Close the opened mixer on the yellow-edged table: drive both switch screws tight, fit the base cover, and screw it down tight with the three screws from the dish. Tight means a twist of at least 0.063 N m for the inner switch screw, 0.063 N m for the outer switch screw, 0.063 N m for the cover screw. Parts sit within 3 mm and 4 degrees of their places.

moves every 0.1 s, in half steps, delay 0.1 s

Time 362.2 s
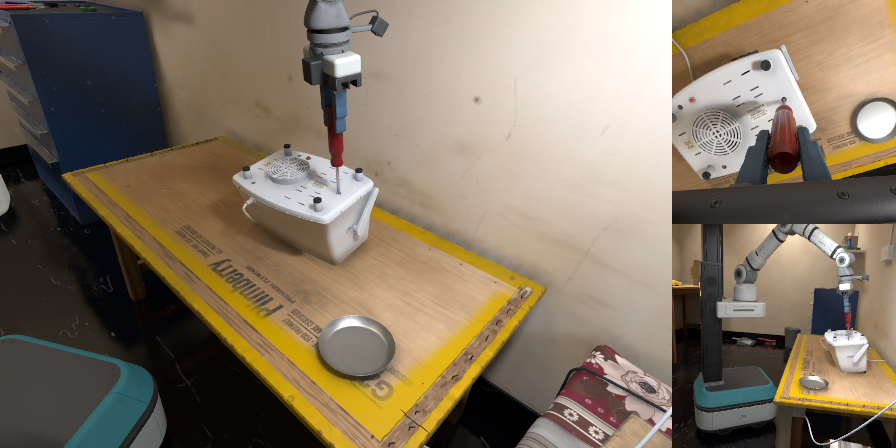C531 R499559423509599512550505414025e416454391

R499498499491412492500
R500498500488390489500
R500500500488384489500
R500498500490384488500
R500500500490384488500
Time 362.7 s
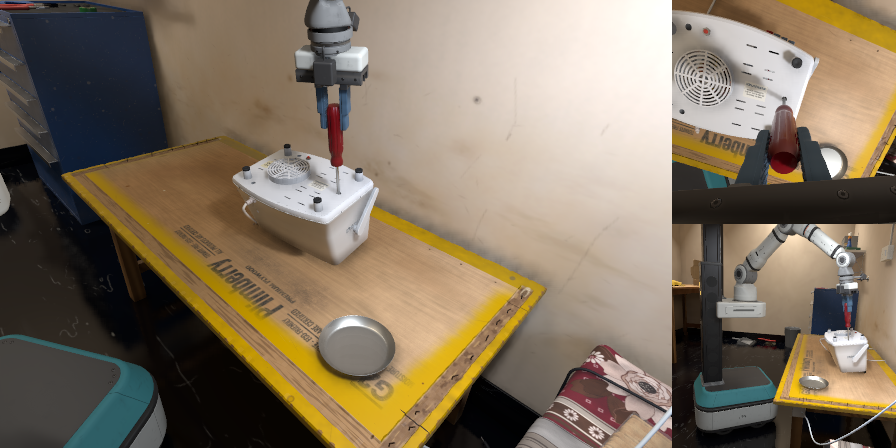C531 R499559423509599511598493481025e416454391

R500500500490384488500
R500498500488384489500
R500498500488384489500
R500500500490384488500
R497500500490384488500
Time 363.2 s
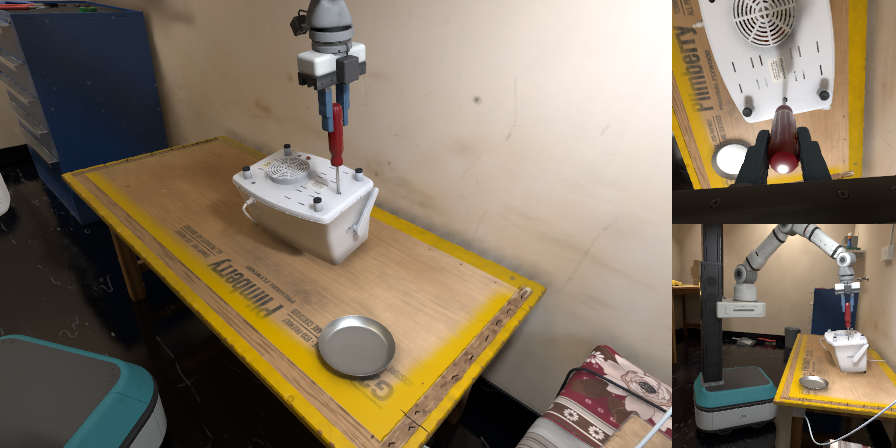C531 R499559424508599511562486577025e417455391

R500498500490384488500
R500500500488384489500
R500500500488386489500
R499500501490386488500
R497500500490384488500
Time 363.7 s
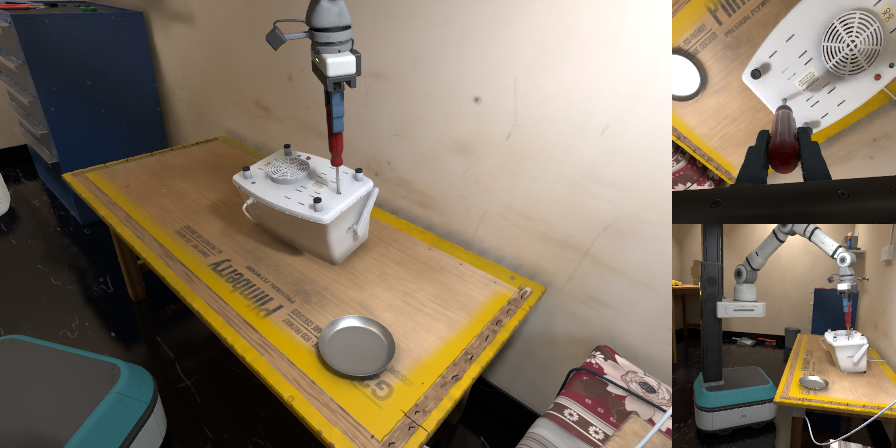C531 R499559424508599510462494592025e417455391

R499498499490384488500
R500498500488384489500
R500500500488384489500
R500500500490384488500
R499500499490384488500
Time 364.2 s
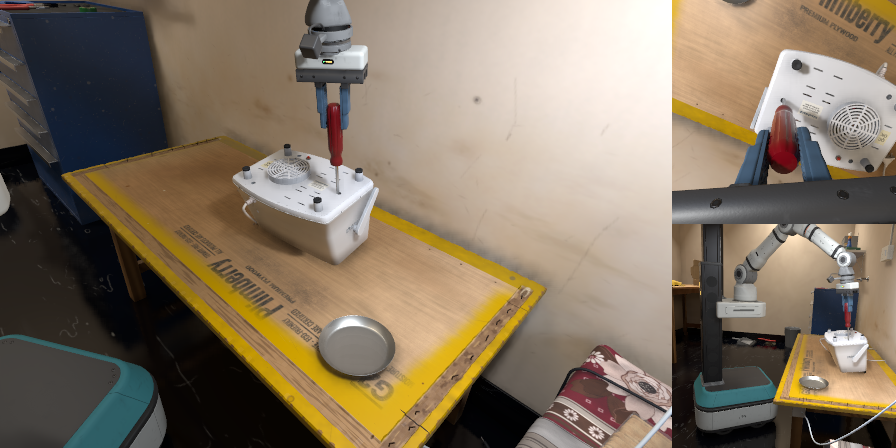C531 R499559424509599510401507510025e416455392

R500500500490384488500
R500500500490384488500
R500500500490384488500
R499500499490384488500
R499500499490390488500
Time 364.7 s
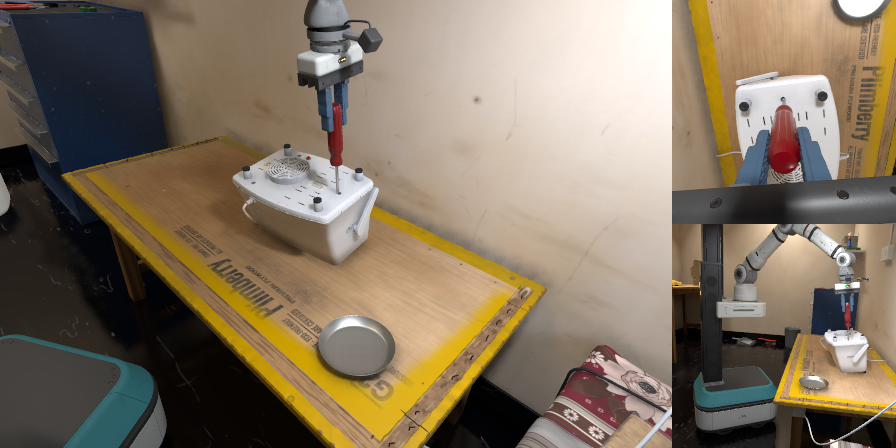C531 R499559424509599511445514418025e416454391

R500500500493414490500
R500502500494444495500
R500506500497472497500
R500508500
R500506500499498501500
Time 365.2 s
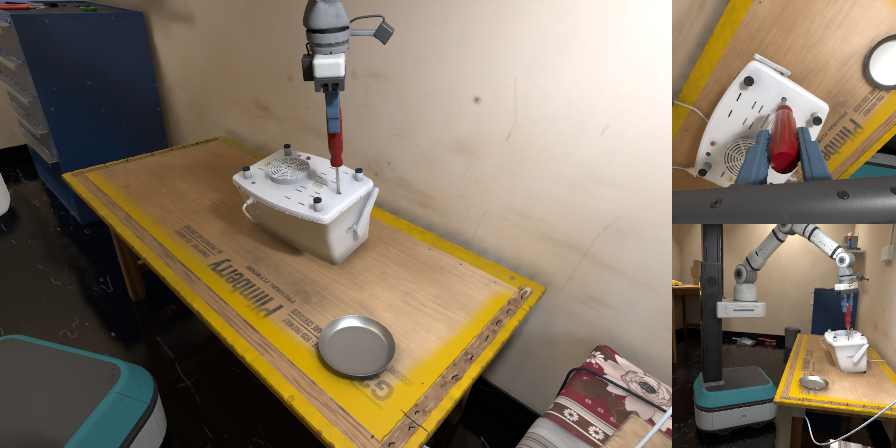C531 R499559424510599511499511401025e416454391

hold
hold
hold
R500508500505550507500
R500508500509598511500
R500508500510618515500
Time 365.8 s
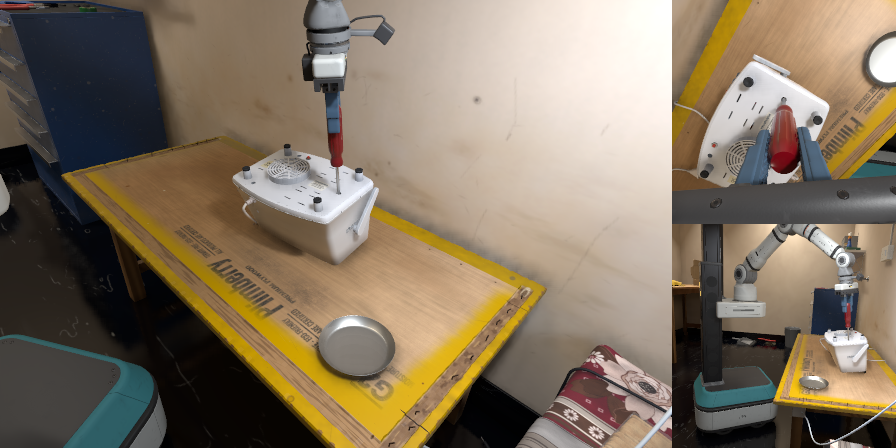C531 R499559424510599511486512402025e416454391

R499508501510620515500
R499508501510622515500
R499508501510622515500
R500508500510622515500
R500508500510622515500
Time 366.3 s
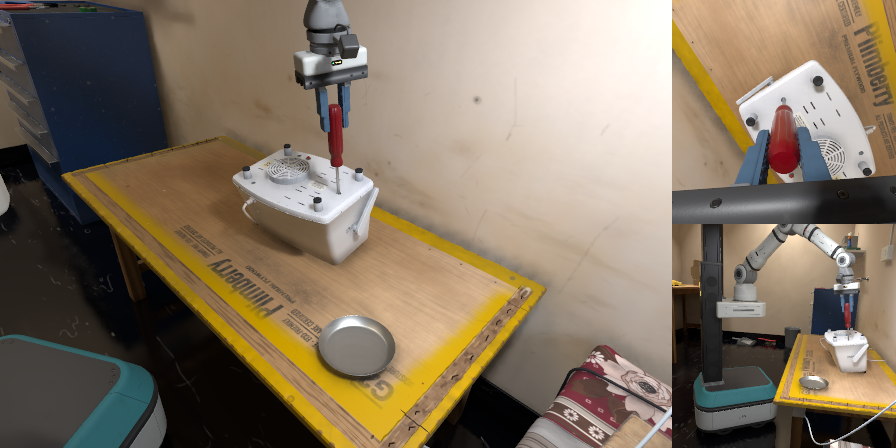C531 R499559424509599511406512468025e416454392

R500508500510622515500
R500508500510620515500
R500508500509620514500
R500508500509622514500
R500508500510622515500
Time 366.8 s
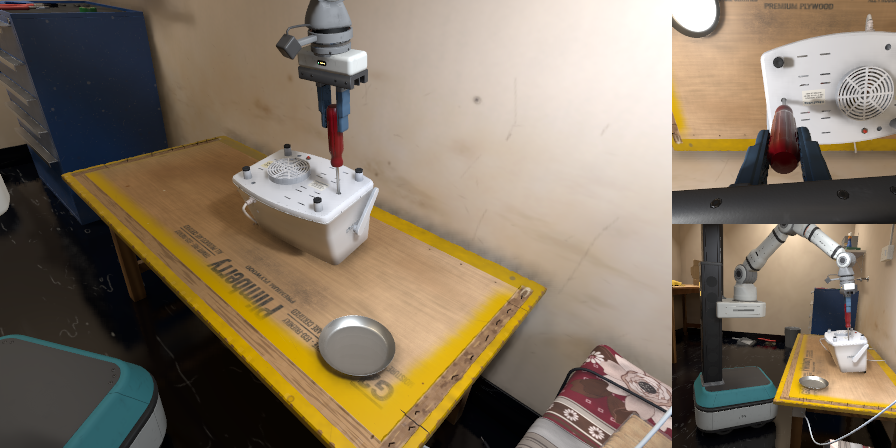C531 R499559424509599511428499570025e417455392

R499508499512622514500
R499508499510622515500
R500508500510622515500
R500508500510622515500
R497508500509622514500
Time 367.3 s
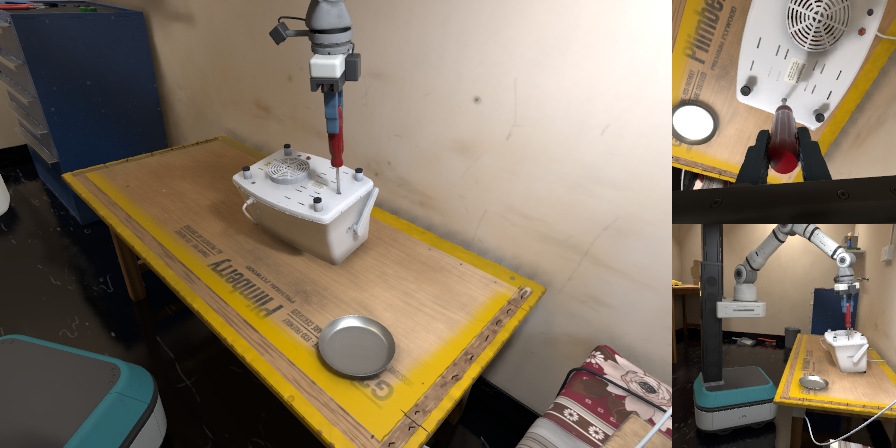C531 R499560424508599511530487594025e417455391

R499508499509622514500
R499508499510622515500
R499508499510622515500
R500508500510620515500
R499508501510620515500
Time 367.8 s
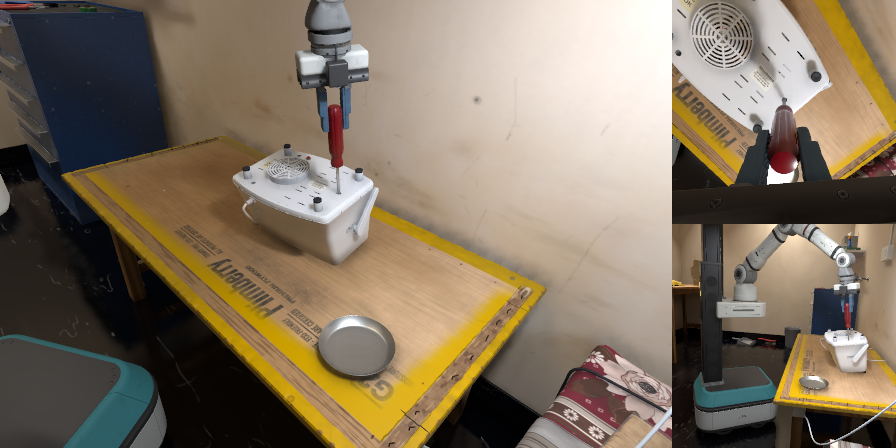C531 R499560424509599512598489514025e417455391

R499508501510622515500
R497508500509622514500
R499506499509614514500
R499502499507572510500
R499498499502520504500
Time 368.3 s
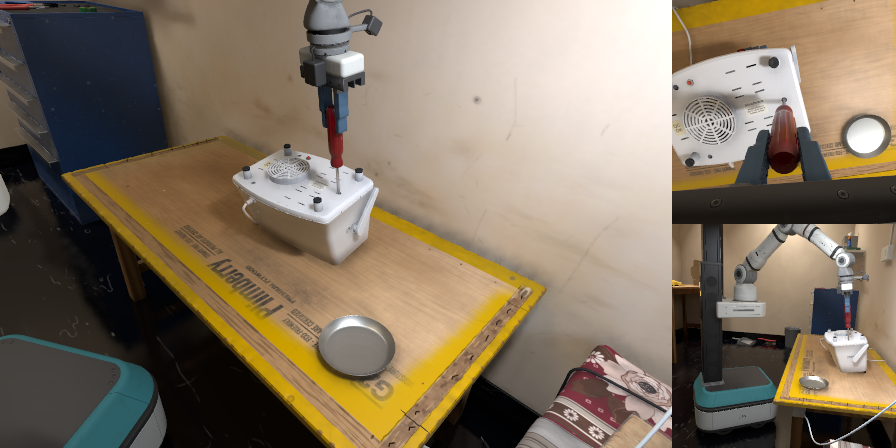C531 R499560424510599512560504420025e416454391

R497498500494460497500
R499498499491412492500
R500498500490390490500
R500500500488386489500
R500500500488384489500
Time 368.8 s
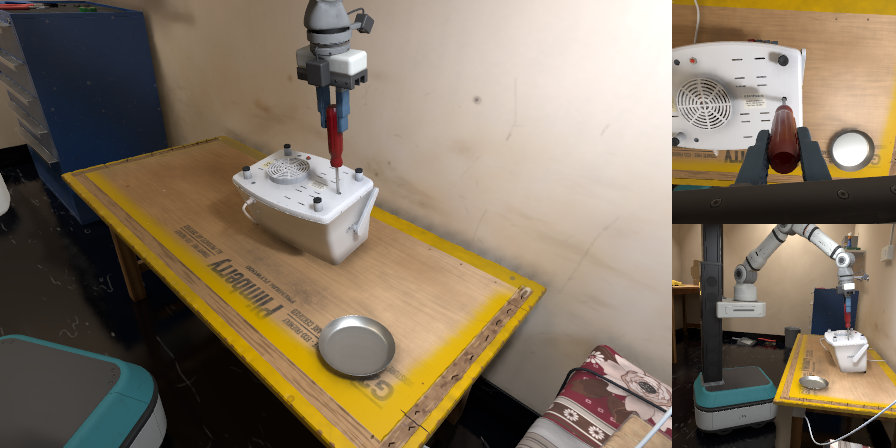C531 R499559423509599512587498451025e416454391

R499500499490384488500
R500500500488384489500
R500498500488384489500
R500500500488384489500
R499500499490384488500
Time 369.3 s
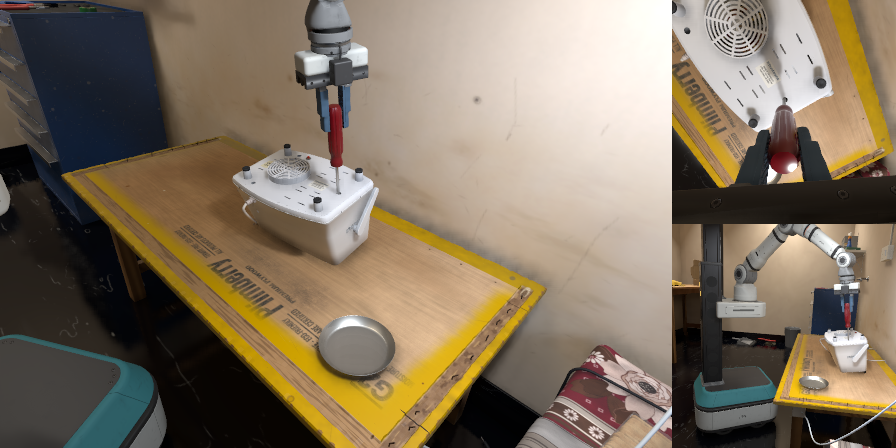C531 R499559424508599511584487553025e417455391

R499500499490384488500
R500500500488384489500
R500500500488384489500
R499500501488384489500
R499500501488384489500
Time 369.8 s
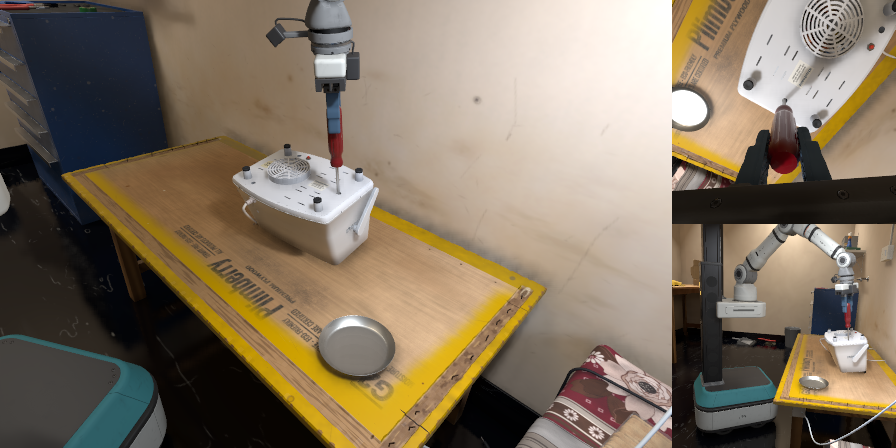C531 R499559424508599511492490599025e417455391

R500500500488384489500
R499500499490384490500
R499500499491384489500
R497500500490384488500
R497498500488384489500
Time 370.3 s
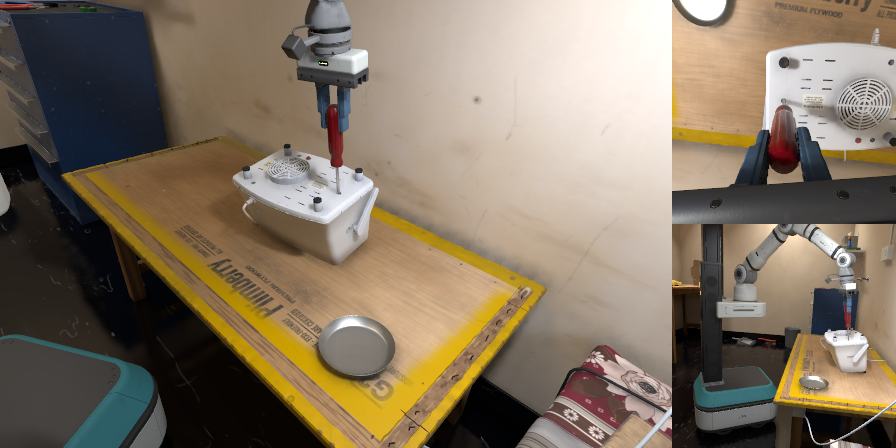C531 R499560424509599511409504541025e417455391

R499498499488384489500
R499500499488384489500
R499500499488384489500
R500500500488384489500
R500500500490384490500
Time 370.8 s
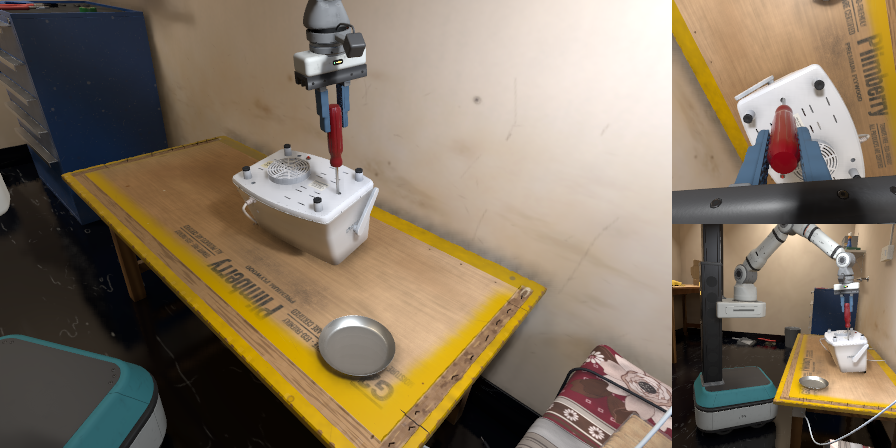C531 R499559424509599510422514440025e416454392

R499500499490390490500
R499500499493414493500
R499500499496444496500
R500506500497472497500
R499510501
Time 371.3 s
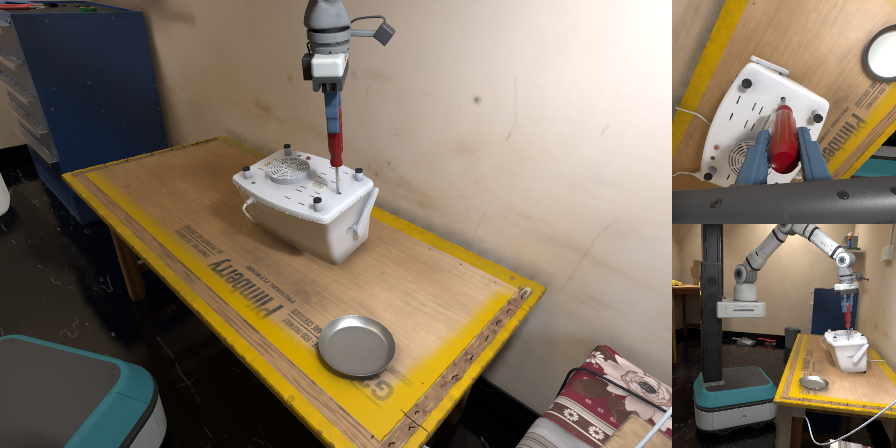C531 R499559423509599511495512401025e416454391

R499508501499498501500
hold
hold
R500508500505550507500
R500508500509598514500
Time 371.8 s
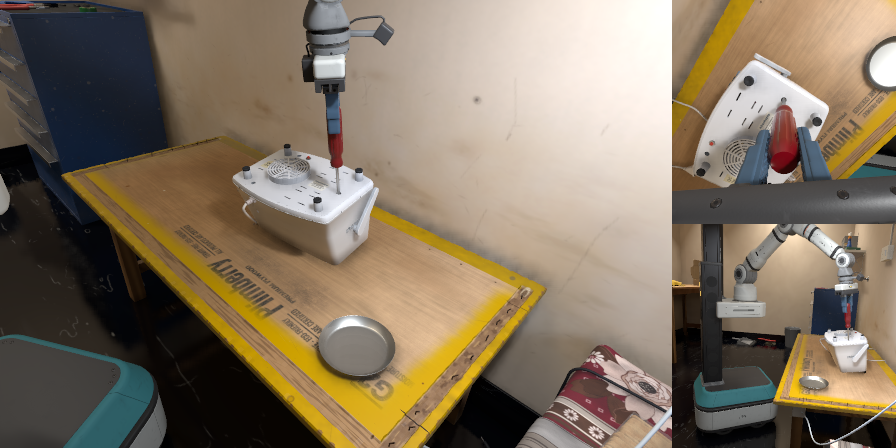C531 R499560424510599511496511401025e416454391

R500508500510618515500
R499508501510620515500
R499508501510622515500
R499508501510622515500
R500508500510622515500
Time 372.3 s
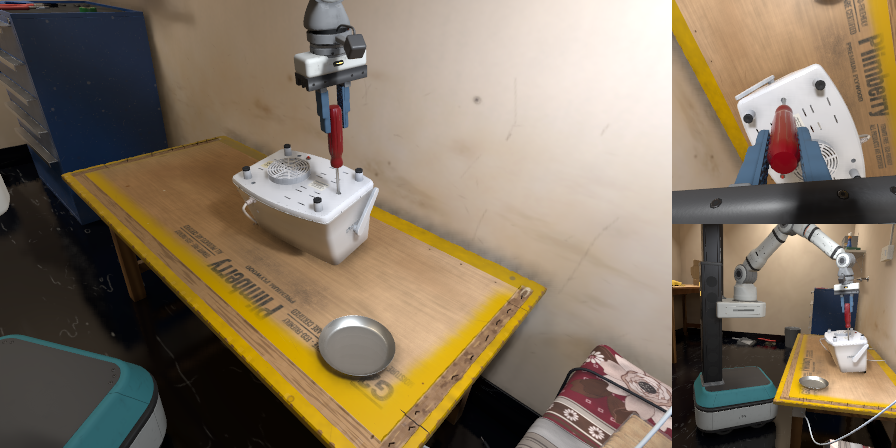C531 R499560424509599511410513458025e416455392

R500508500510622515500
R500508500510622515500
R500508500510622515500
R500508500510622515500
R500508500509622514500
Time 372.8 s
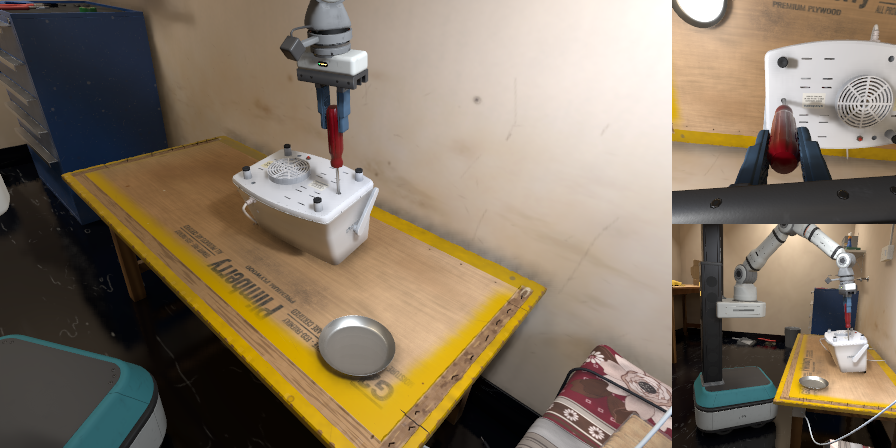C531 R499560424509599511421500562025e417455392

R499508499509620514500
R499508499510620515500
R499508499510622515500
R500508500510622515500
R500508500510622515500
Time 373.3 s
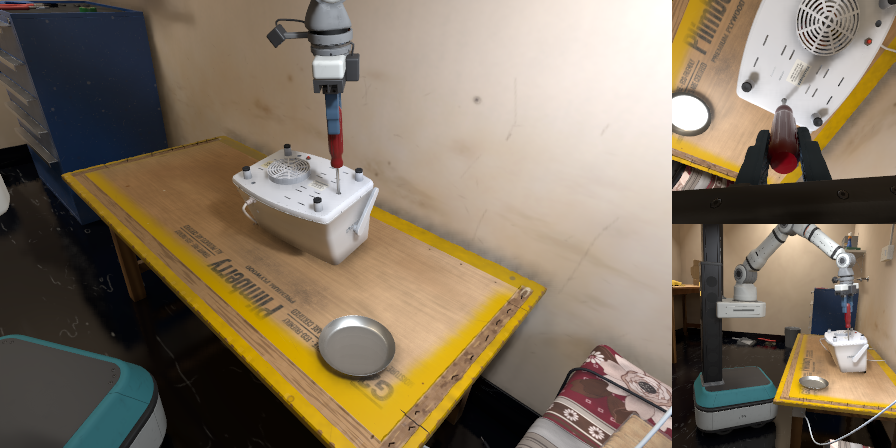C531 R499560424509599511519487597025e417455391

R499508499510622515500
R499508499510622515500
R499508499510622515500
R500508500509622517500
R499508501509622517500
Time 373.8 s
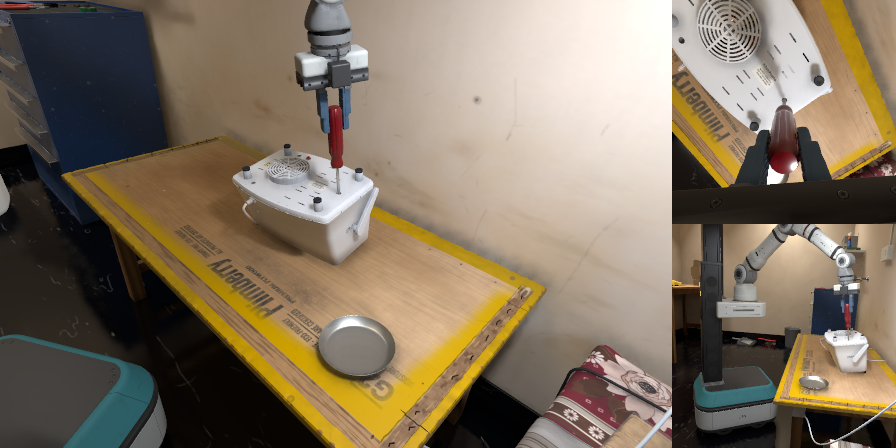C531 R499560424509599512596488525025e417455391

R497508500509620514500
R497508500509620514500
R499508499510622515500
R499506499510614515500
R499502499506574511500
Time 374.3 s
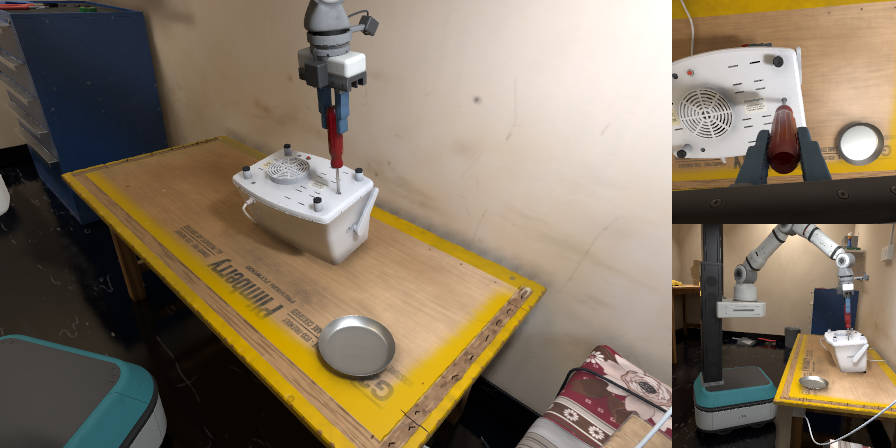C531 R499560424509599512567502426025e417455391

R499498499500522506500
R499498499494458497500
R499498499491410492500
R500498500488390489500
R500498500488386489500
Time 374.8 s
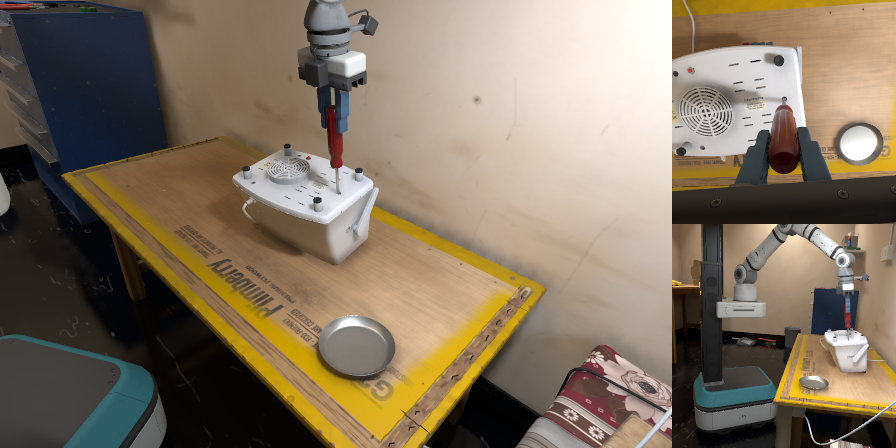C531 R499560423509599512582500442025e417454391

R500498500488384489500
R499500499490384488500
R499500499490384488500
R500500500488384489500
R500500500488384489500
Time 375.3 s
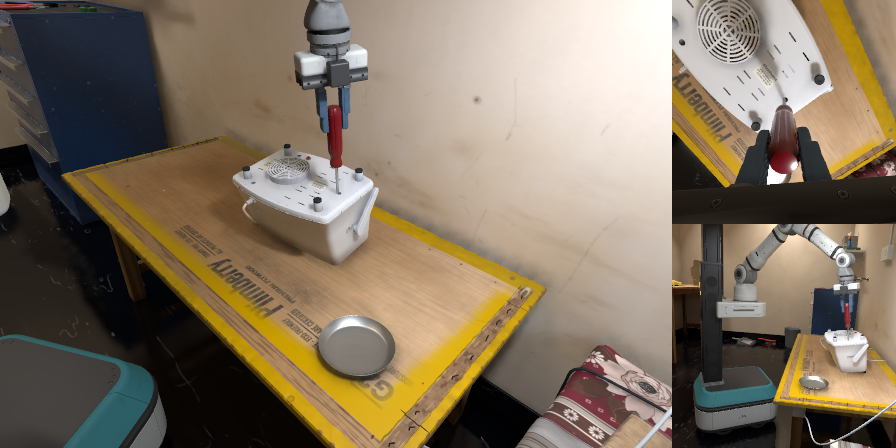C531 R499560423509599511589487544025e417454391

R500500500488384489500
R499500499488384489500
R500500500488384489500
R499500499488384489500
R497500500488384489500
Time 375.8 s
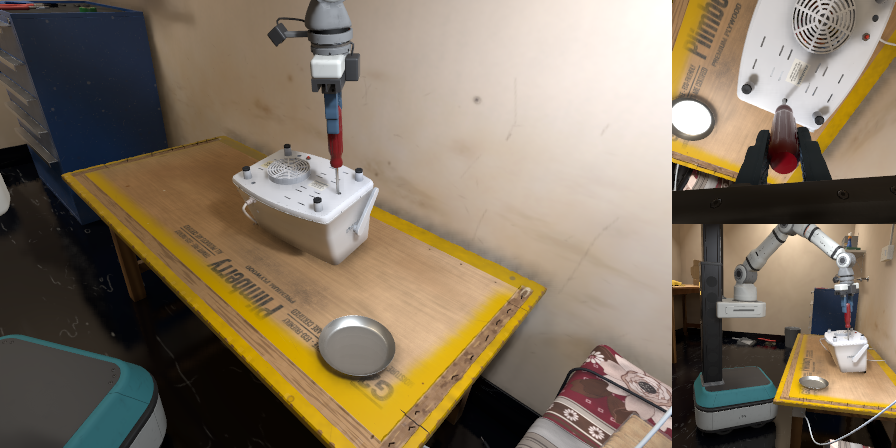C531 R499560424509599511503489599025e417455391

R497500500488384489500
R500500500488384489500
R500500500488384489500
R499500499488384489500
R499500499488384489500
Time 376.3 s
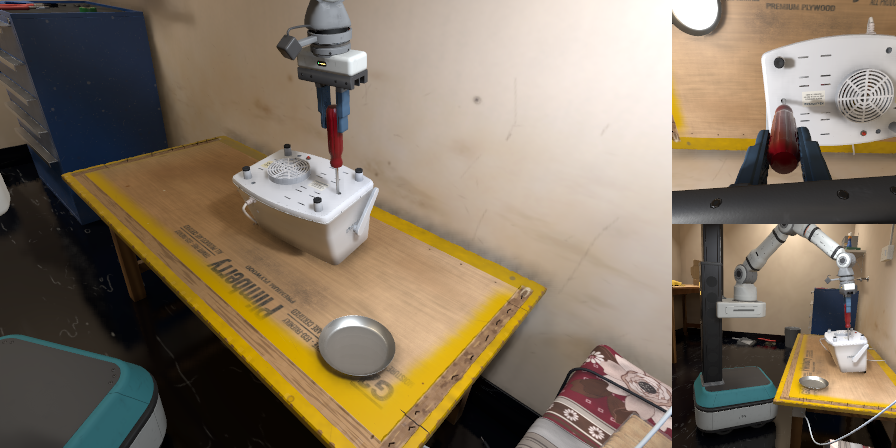C531 R499560424509599511414502550025e417455392

R499500499488384489500
R499500499488384489500
R499500499488384489500
R499500499488384489500
R499500499488386489500
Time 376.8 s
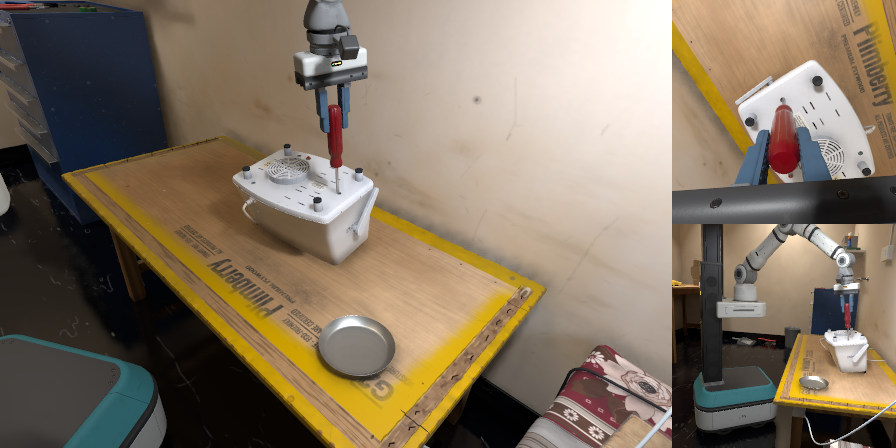C531 R499560424509599511415513448025e416454391

R499500499488386489500
R499500499488388489500
R499500499491412492500
R500500500494444495500
R500504500496472499500
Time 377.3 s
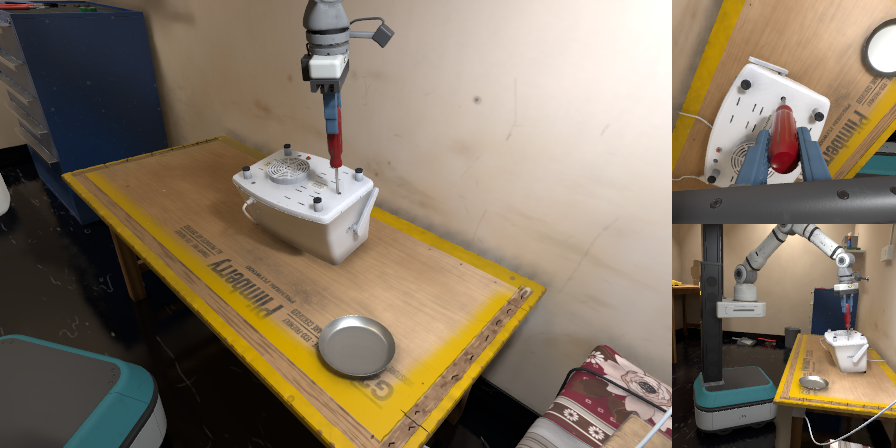C531 R499560424509599511491512401025e416454391

R500508500
R500508500
hold
hold
R499508499505550507500
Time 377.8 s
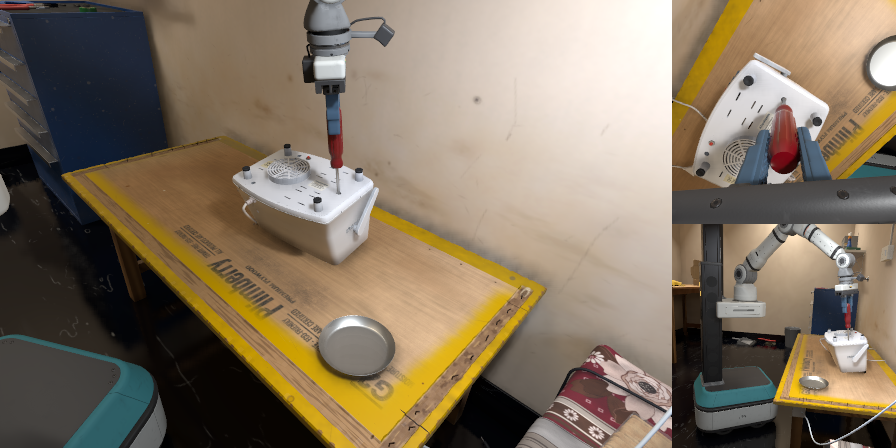C531 R499560424509599511499511401025e417455392

R497508500508598512500
R497508500509618514500
R497508500510620515500
R499508499510622515500
R500508500510622515500
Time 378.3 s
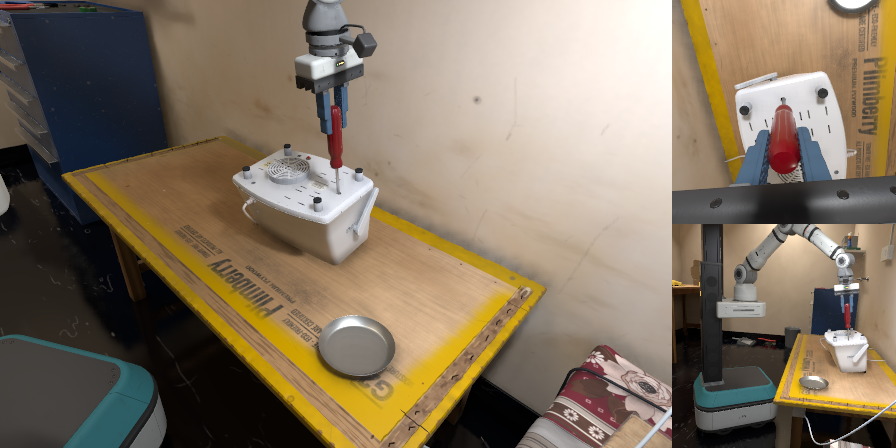C531 R499560424510599511422515439025e416454391

R500508500509622517500
R500508500509622517500
R499508499508622515500
R497508500508622515500
R499508499510622515500
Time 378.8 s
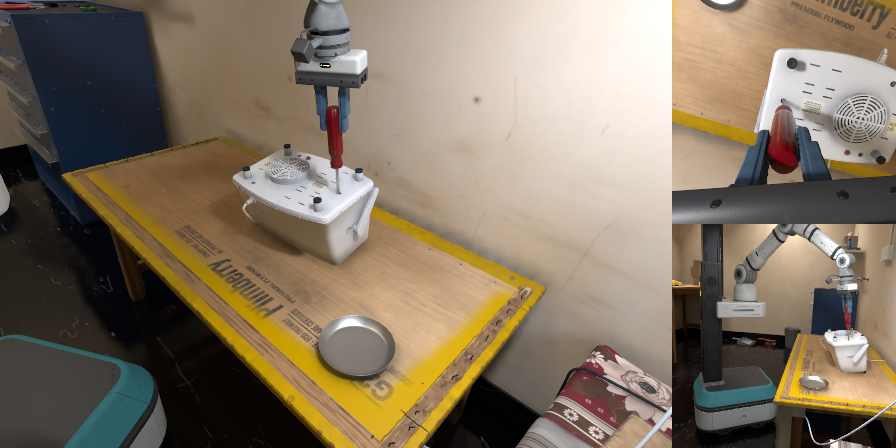C531 R499560424509599511410504543025e417455392

R500508500510622515500
R500508500510622515500
R500508500509616514500
R499508499506588511500
R499508499503560508500
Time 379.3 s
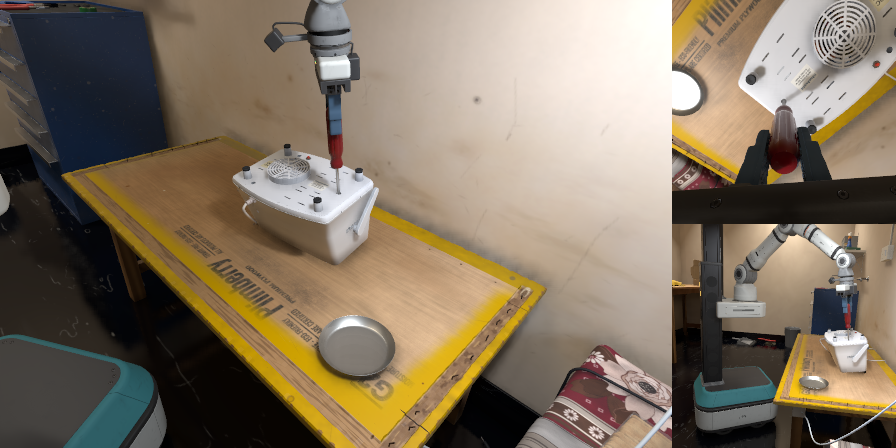C531 R499560424509599511493490599025e417455392

R499508499502546507500
R499508499502542507500
R499508499502542507500
R499508499502542507500
R499508499502542507500
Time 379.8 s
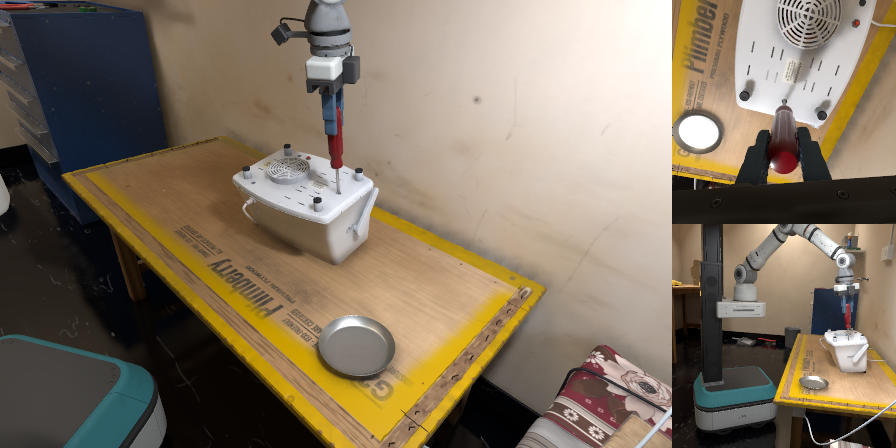C531 R499560424509599511533486593025e417455392

R499508499502540507500
R499508499502540507500
R499508499502542507500
R499508499502542507500
R499508499502542507500
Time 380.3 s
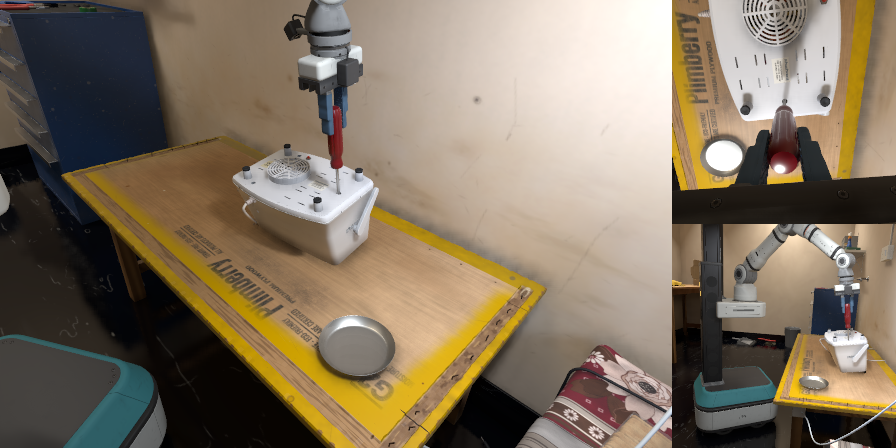C531 R499560424509599512565486575025e417455391

R499508499502542507500
R499508499502542507500
R499508499502542507500
R499508499502542507500
R499508499502542507500
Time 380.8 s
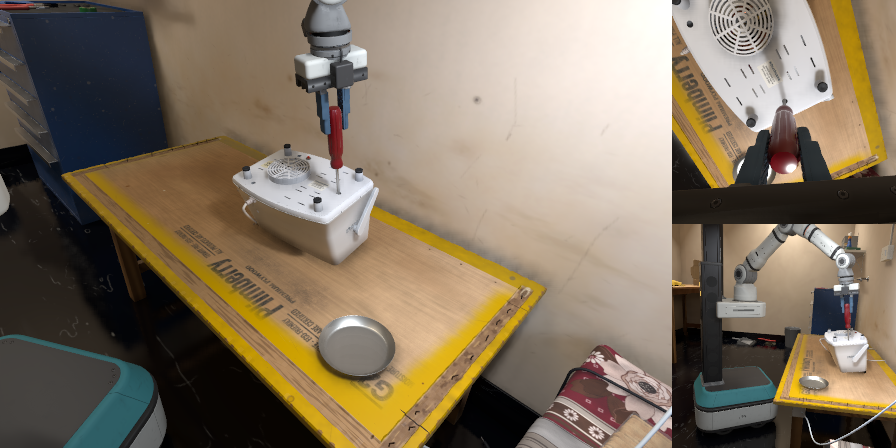C531 R499560424509599512588487546025e417455391

R499508499502542507500
R499508499502542507500
R499508499502542507500
R499508499502540507500
R499508499502540507500
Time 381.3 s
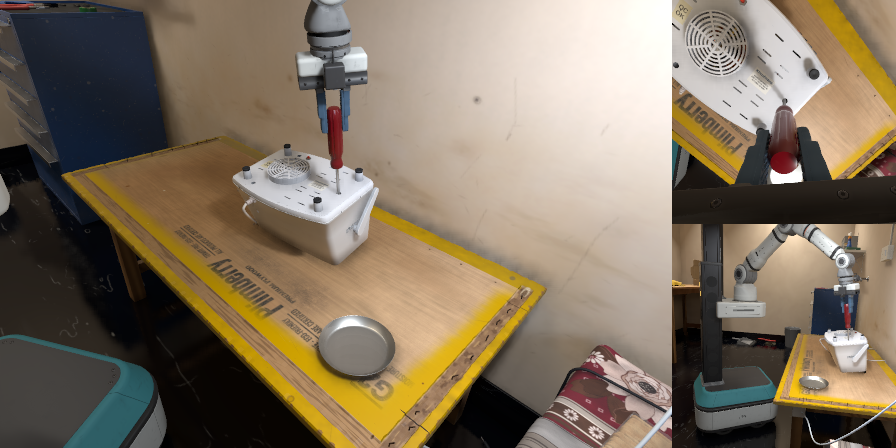C531 R499560424509599512599490511025e417455391

R497508500502542507500
R497508500500548508500
R497508500503574511500
R499508499506604514500
R499508499509618517500
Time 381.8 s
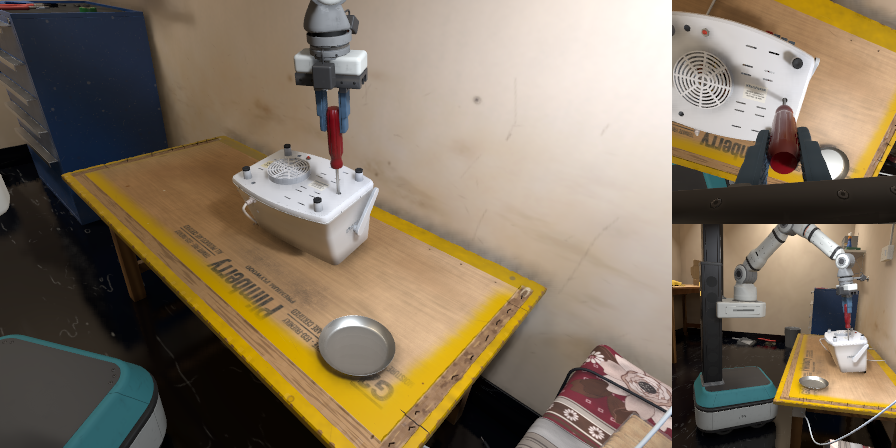C531 R499560424509599512592496460025e417455391

R497508500509614514500
R497502500505574510500
R499498499500522506500
R499496499496460499500
R497496497491412492500
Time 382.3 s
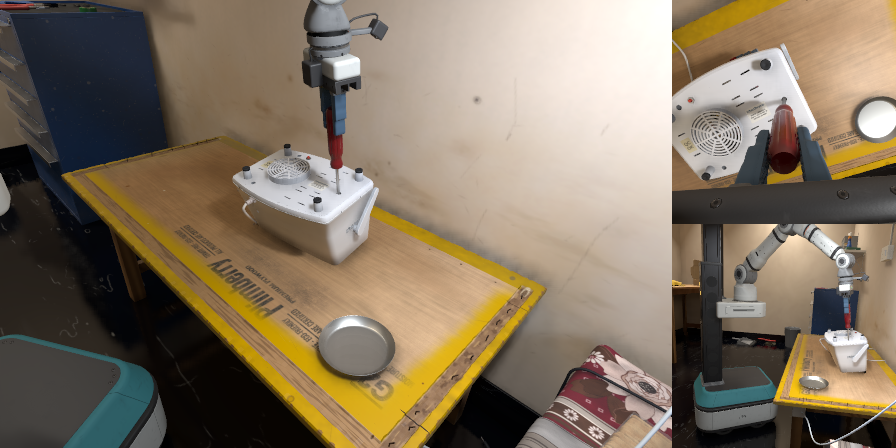C531 R499560423509599511554505416025e417455391

R499498499488388489500
R500500500488384489500
R500500500490384490500
R500500500490384490500
R497500500490384490500
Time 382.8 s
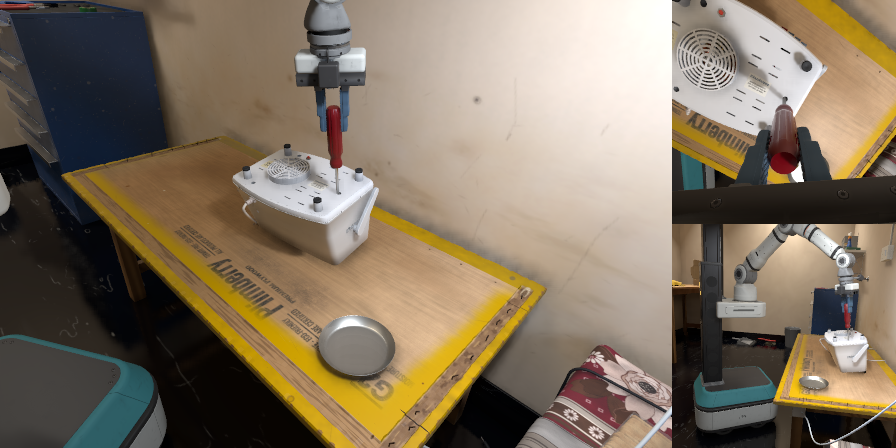C531 R499560423509599511600491502025e417455391

R497500500490384490500
R497500500490384490500
R497500500490384490500
R497500500490384490500
R499500501488384492500
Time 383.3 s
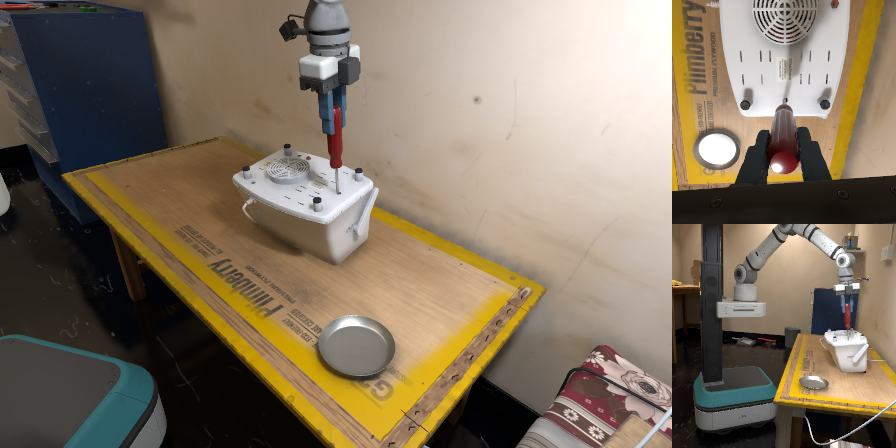C531 R499560423509599511544486589025e416454391

R500500500488384492500
R497500500490384490500
R499500499490384490500
R499500499488384489500
R497500500488384489500
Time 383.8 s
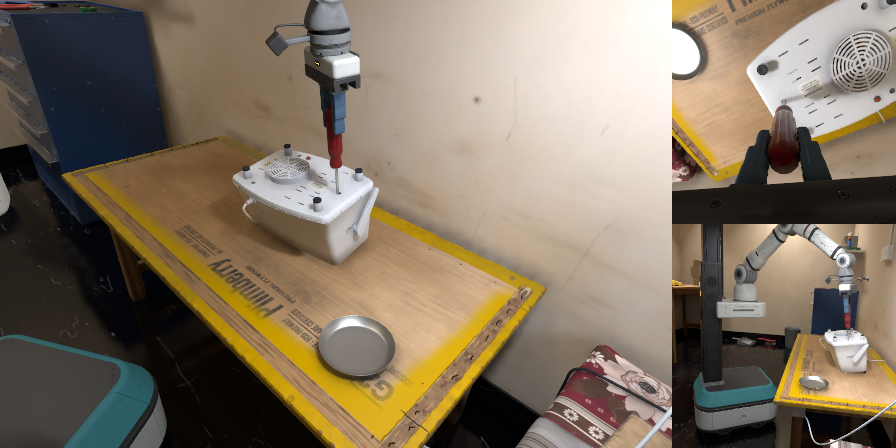C531 R499560424508599510442496582025e417455392

R497500500490384488500
R499500499488384489500
R500500500490384490500
R499500499490386490500
R497500500488386489500
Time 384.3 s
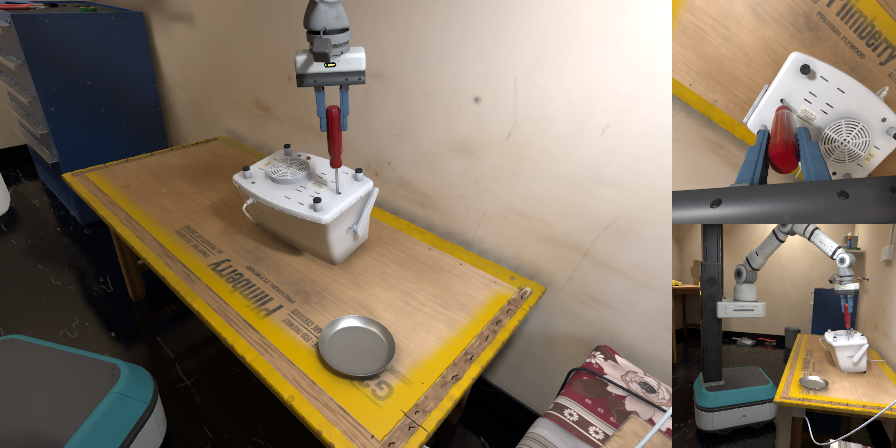C531 R499560424509599511401510489025e416454392

R497500500488384489500
R499500499490384490500
R499500499490384490500
R499500499490388490500
R497500500493414493500
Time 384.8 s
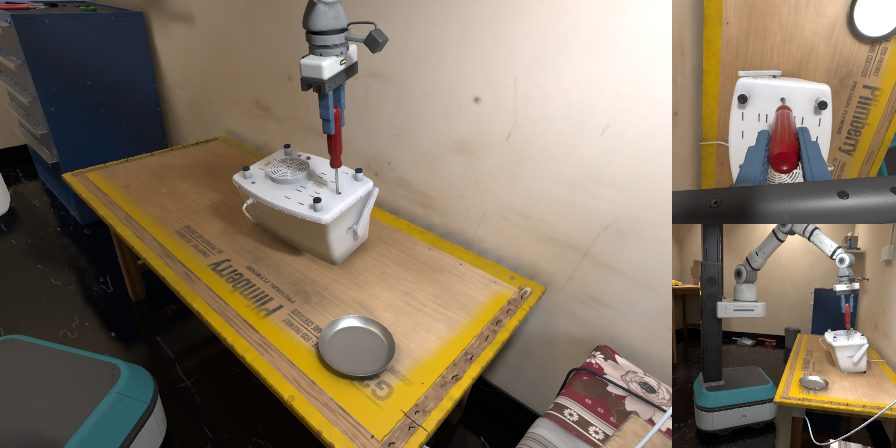C531 R499560423510599511463514408025e416454391

R499500499494444497500
R499504499497472500500
R500508500499490501500
R499510501
hold
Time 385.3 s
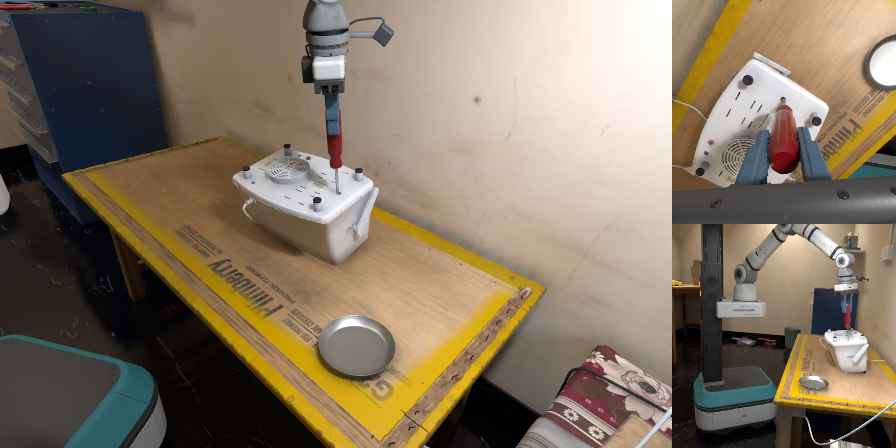C531 R499560423509599511499511401025e416454391

hold
hold
R500508500
R500508500500510503500
R500508500505550507500
R499508501508594512500
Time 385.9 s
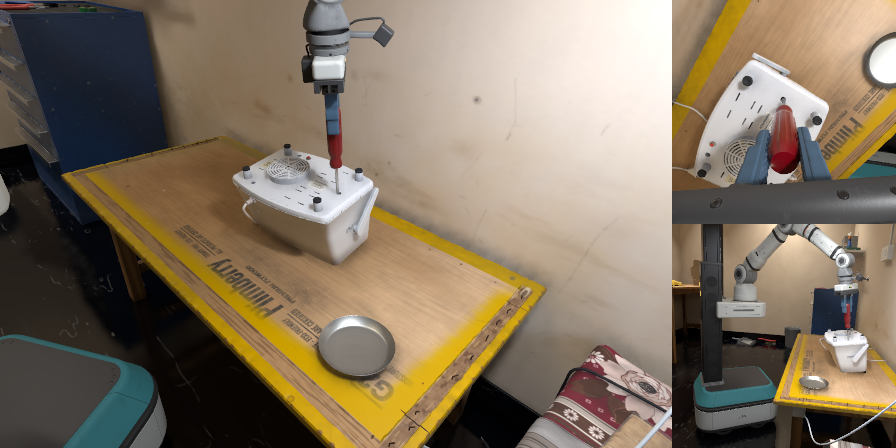C531 R499560423509599511493512401025e416454391

R499508501509616514500
R499508501510620515500
R500508500510620515500
R500508500510620515500
R499508501509620514500
